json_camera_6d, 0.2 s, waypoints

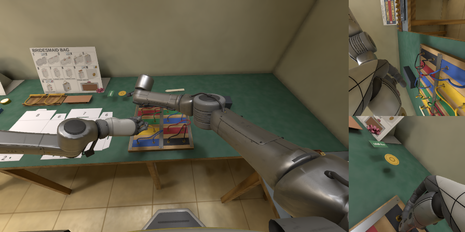R -198 -90 850, 0 66 76, -39 -70 60, 0, tips 19 45 123, 19 57 124, 8 48 69, -11 45 61. L -165 29 583, 9 -24 97, -99 -9 7, 42, tips 12 -11 130, 16 -91 132, 6 -47 80, -11 -44 71. Base. Head -2 49. Camera 630, 0 -66 -75
{"right": {"position": [-0.198, -0.090, 0.850], "rotation": [-0.920, 0.294, -0.259, -0.392, -0.696, 0.602], "gripper": 0.000, "thumb": [0.019, 0.045, 0.123], "index": [0.019, 0.057, 0.124], "middle": [0.008, 0.048, 0.069], "ring": [-0.011, 0.045, 0.061]}, "left": {"position": [-0.165, 0.029, 0.583], "rotation": [-0.068, 0.967, 0.244, -0.993, -0.088, 0.072], "gripper": 0.042, "thumb": [0.012, -0.011, 0.130], "index": [0.016, -0.091, 0.132], "middle": [0.006, -0.047, 0.080], "ring": [-0.011, -0.044, 0.071]}, "base": [0.000, 0.000, 0.000], "head": [-0.040, 0.848]}

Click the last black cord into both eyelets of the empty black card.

{"right": {"position": [-0.198, -0.080, 0.858], "rotation": [-0.920, 0.298, -0.256, -0.392, -0.688, 0.610], "gripper": 0.001, "thumb": [0.023, 0.076, 0.104], "index": [0.026, 0.029, 0.102], "middle": [0.007, 0.048, 0.068], "ring": [-0.011, 0.045, 0.061]}, "left": {"position": [-0.166, 0.029, 0.584], "rotation": [-0.068, 0.965, 0.254, -0.994, -0.088, 0.070], "gripper": 0.043, "thumb": [0.012, -0.011, 0.130], "index": [0.016, -0.090, 0.131], "middle": [0.007, -0.046, 0.079], "ring": [-0.011, -0.044, 0.070]}, "base": [0.000, 0.000, 0.000], "head": [-0.041, 0.848]}
